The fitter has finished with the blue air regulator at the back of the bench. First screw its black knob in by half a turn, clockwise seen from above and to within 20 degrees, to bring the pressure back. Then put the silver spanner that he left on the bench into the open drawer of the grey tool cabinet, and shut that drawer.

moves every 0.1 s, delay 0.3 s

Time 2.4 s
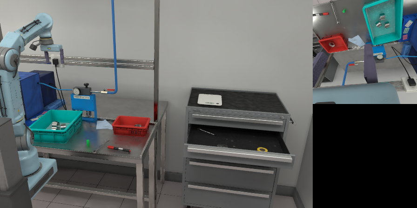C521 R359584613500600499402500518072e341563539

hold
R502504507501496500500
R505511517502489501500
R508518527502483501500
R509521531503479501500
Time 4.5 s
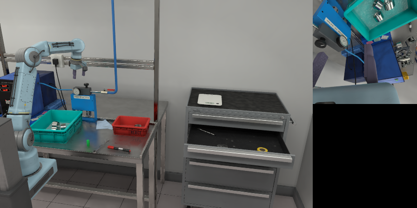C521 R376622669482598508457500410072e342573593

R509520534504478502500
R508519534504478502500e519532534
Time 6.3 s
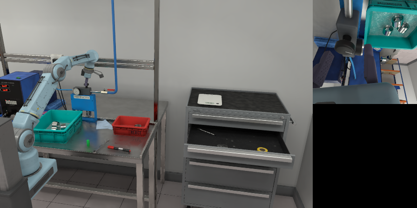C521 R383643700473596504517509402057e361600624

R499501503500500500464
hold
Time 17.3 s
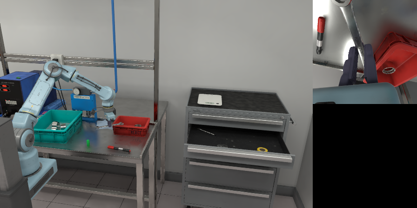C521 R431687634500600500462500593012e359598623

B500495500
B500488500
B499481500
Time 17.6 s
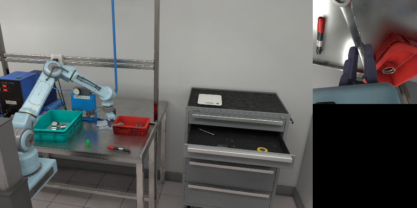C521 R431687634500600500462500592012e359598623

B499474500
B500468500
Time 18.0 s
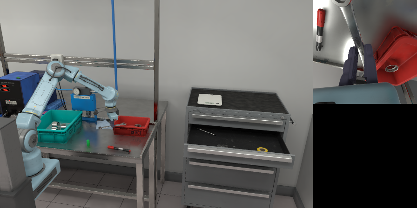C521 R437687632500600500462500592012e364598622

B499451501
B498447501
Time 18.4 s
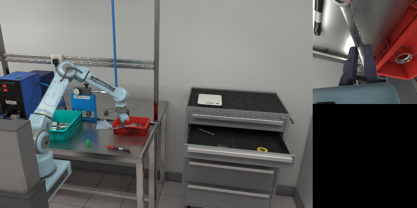C521 R454687629500600500462500592012e380598618

B498435500
B498434500
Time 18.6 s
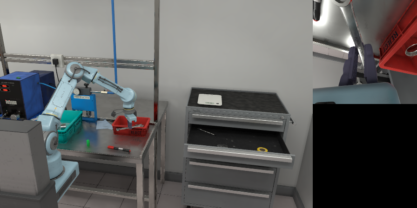C521 R466686626500600500462500592012e391598616

B499433500
B499431501
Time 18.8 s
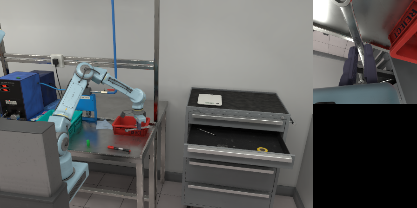C521 R480687623500600500462500592012e404598613

B498431501
B498431500
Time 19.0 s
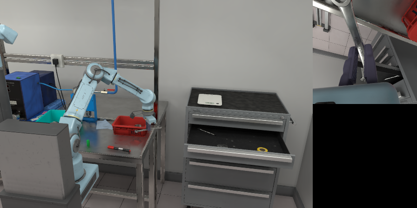C521 R494687620500600500462500592012e419598610

B498433500
B498435500
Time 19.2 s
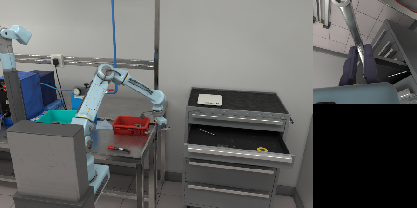C521 R509687617500600500461500592012e434598607

B499439500
B499441500
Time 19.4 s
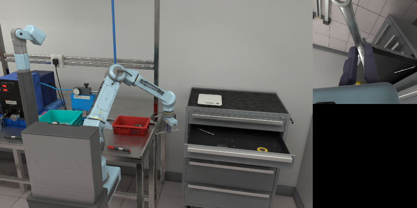C521 R524687614500600500462500592012e448598604

B498446500
B498450500
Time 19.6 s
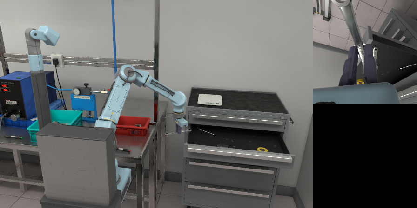C521 R538687611500600500462500592012e463598601

B499455501
B499460501
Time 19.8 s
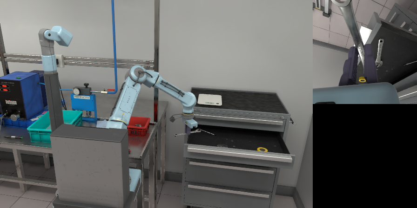C521 R550687609500600500462500592012e476598598

B499466500
B500472500
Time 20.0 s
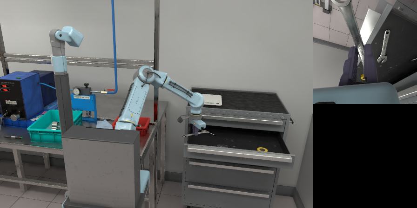C521 R561687606500600500461500592012e487598596

B500479500
B499486500
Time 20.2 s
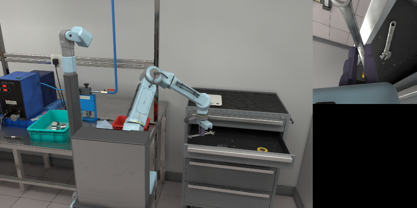C521 R569687605500600500461500592012e496598594

B499493500
hold
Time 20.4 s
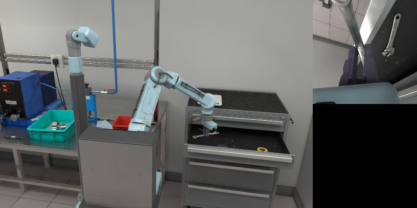C521 R575687604500600500461500592012e502598593

hold
hold
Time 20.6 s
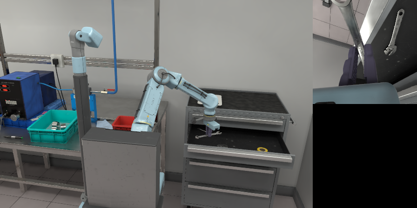C521 R577687603500600500461500592012e505598592

hold
hold
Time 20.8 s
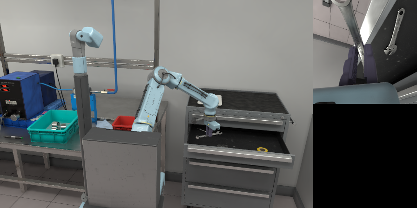C521 R577687603500600500461500592012e506598592

R502503512500502500500
R504506525500505500500
R506510537500507500500
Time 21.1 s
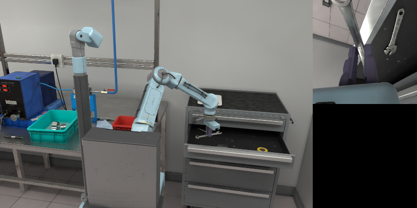C521 R577687603500600500461500592012e506598592

R508510543500508500500
R509511547500508500500
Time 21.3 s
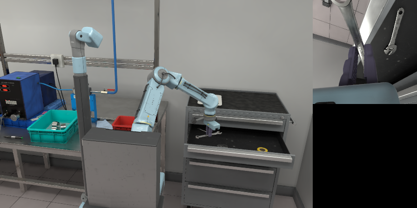C521 R578687605500600500463500593012e506599593

R509512548500509500500e508535520
R508513547501509500500e510537519
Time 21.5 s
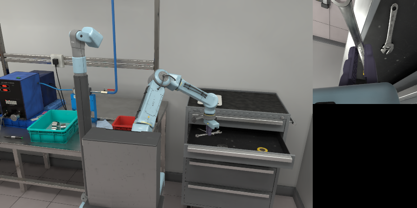C521 R579689613500600500468500595012e507604596

R508515546501508499500
R508521543500508499500
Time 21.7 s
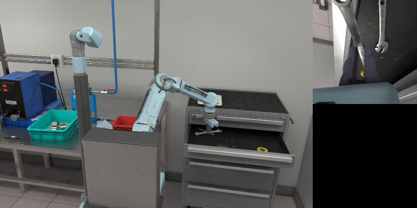C521 R581692623500600500474500596012e509611601

R507527540500508500500
R507535533501506500500
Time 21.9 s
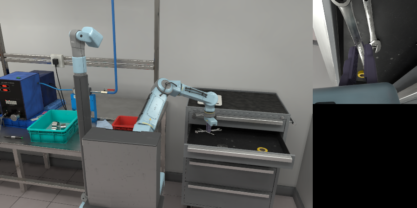C521 R583695633499600500480500598012e511619605

R505541525501503500500
R504543516
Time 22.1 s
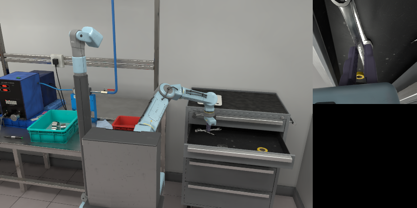C521 R585699643500600499486501599012e514628608

R502541509
R502533503
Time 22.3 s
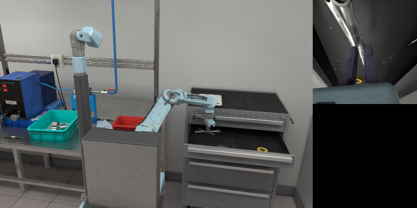C521 R587706651500600499491501600012e519637609

R501523501
R500515499e499512502
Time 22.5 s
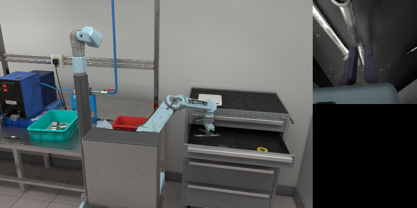C521 R588716654499600499492501600012e522645610

R500510500
R500505500
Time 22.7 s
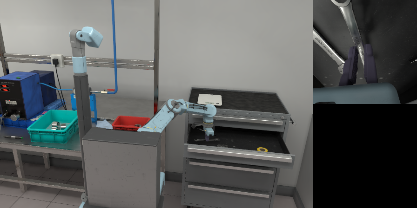C521 R588724655500600500492500600012e524650610

hold
R500500500
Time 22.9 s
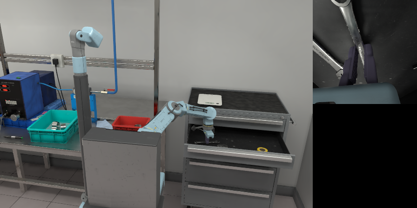C521 R588728655500600500493500600012e524653611

hold
R500500500500500500511
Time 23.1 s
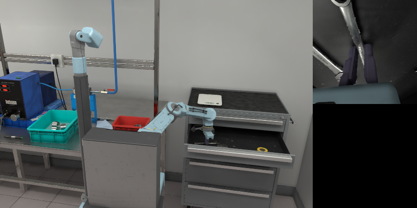C521 R588729655500600500492500600012e524654611

hold
hold
hold
